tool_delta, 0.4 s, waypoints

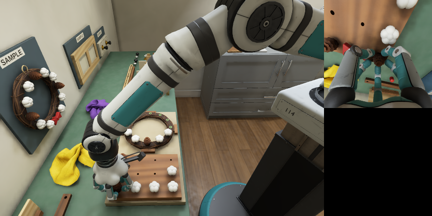R -161 574 296, 0 100 0, -56 0 -83, 36, tips 0 -26 146, 25 -8 147, 16 21 147, -16 21 146, -25 -8 146. Base. Camera 649, -1 62 78, 100 1 0

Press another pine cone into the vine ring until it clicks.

R500501503500500500488t500507500i492503500m495494500r504495500l506503500 B500500500
